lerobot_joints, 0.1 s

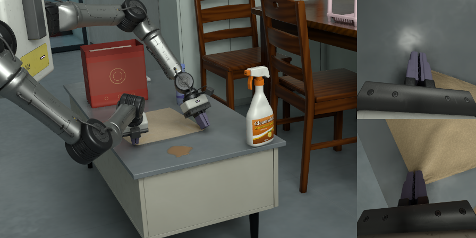R joints 37 -10 -82 80 -133 65 -29, 298 267 28, -12 49 -86, 94 33 5, 2. L joints 85 55 -137 84 -43 8 -61, 537 396 26, 43 -35 -83, -72 -69 -8, 2. Torso joints 59. Base. Camera 703 -1496 714, -13 94 -33, 99 11 -7
{"right_j1.pos": 37.1, "right_j2.pos": -9.6, "right_j3.pos": -82.1, "right_j4.pos": 79.6, "right_j5.pos": -132.9, "right_j6.pos": 65.5, "right_j7.pos": -29.2, "right_grip.pos": 2, "left_j1.pos": 84.5, "left_j2.pos": 55.1, "left_j3.pos": -136.5, "left_j4.pos": 83.9, "left_j5.pos": -42.7, "left_j6.pos": 8.2, "left_j7.pos": -61.4, "left_grip.pos": 2, "t1.pos": 59.4, "forward.pos": 0.0, "left.pos": 0.0, "turn_left.pos": 0.0}

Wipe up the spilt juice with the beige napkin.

{"right_j1.pos": 37.7, "right_j2.pos": -3.6, "right_j3.pos": -81.5, "right_j4.pos": 85.6, "right_j5.pos": -134.0, "right_j6.pos": 64.5, "right_j7.pos": -29.0, "right_grip.pos": 5, "left_j1.pos": 86.1, "left_j2.pos": 49.8, "left_j3.pos": -140.2, "left_j4.pos": 85.4, "left_j5.pos": -43.4, "left_j6.pos": 0.0, "left_j7.pos": -59.2, "left_grip.pos": 5, "t1.pos": 59.5, "forward.pos": -0.1, "left.pos": 0.1, "turn_left.pos": 0.0}
